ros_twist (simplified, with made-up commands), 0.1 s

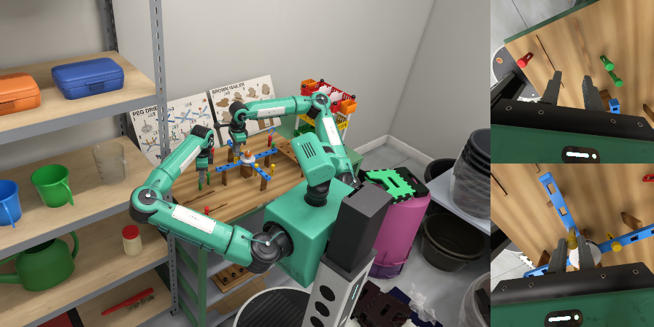R 551 -107 175, 1 0 -100, 90 -44 1, 17. L 527 114 163, 2 -2 -100, 77 -64 3, 33. Base. Camera -418 921 1166, 53 -60 -60, -71 -70 7

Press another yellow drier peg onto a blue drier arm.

right_twist: {linear: {x: 0.000, y: 0.003, z: -0.091}, angular: {x: 0.00, y: 0.00, z: 0.00}}
right_gripper: {position: 0.000}
left_twist: {linear: {x: 0.000, y: 0.000, z: 0.000}, angular: {x: 0.00, y: 0.00, z: 0.00}}
left_gripper: {position: 0.033}
cmd_vel: {linear: {x: 0.000, y: 0.000}, angular: {z: 0.00}}
